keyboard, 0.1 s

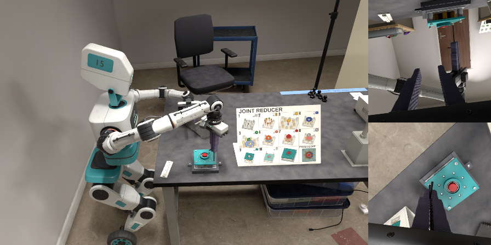R 95 848 968, 0 100 0, -65 0 76, 3. L -18 828 1199, 3 1 -100, 100 0 3, 36. Base. Camera 990, -3 57 82, 100 6 0

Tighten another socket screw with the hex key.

R> r2 q10 x3
